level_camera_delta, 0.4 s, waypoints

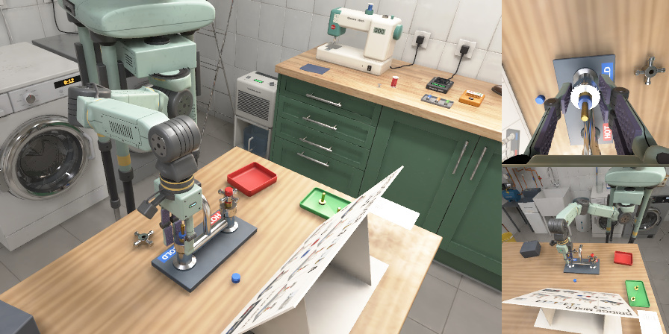R -113 592 583, 0 100 -1, -75 1 67, 39. Base. Camera 681, 3 56 83, 100 -6 0

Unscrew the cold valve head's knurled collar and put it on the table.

R505500498500392501494 B500500500
